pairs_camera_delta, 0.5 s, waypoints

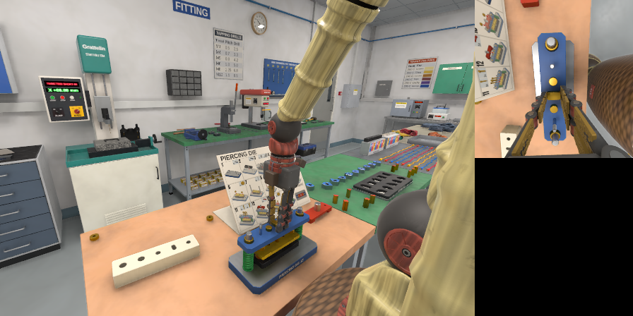R 117 184 629, -2 95 30, 61 25 -75, 30. Base. Camera 496, 1 -96 -29

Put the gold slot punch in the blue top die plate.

position x=+0 y=+1 z=+1 rotation rx=+0.0 ry=+0.0 rz=-0.1 grip=+11
